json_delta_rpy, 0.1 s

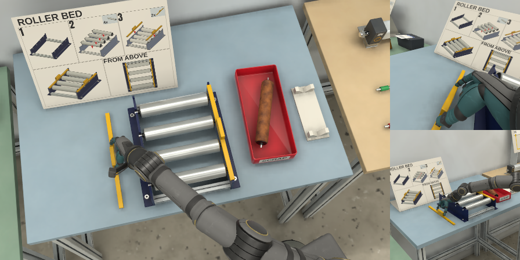R 655 337 28, 14 46 -88, 96 -29 0, 49, tips 13 -3 104, 12 82 105, 5 36 62. Camera 167 343 1284, 33 -19 -93, -48 -88 1

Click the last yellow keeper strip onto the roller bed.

{"arm": {"grip": 0.60, "thumb": {"thumb_x": 0.0, "thumb_y": 2.5, "thumb_z": 0.0}, "index": {"index_x": 0.0, "index_y": -2.5, "index_z": 0.0}}}
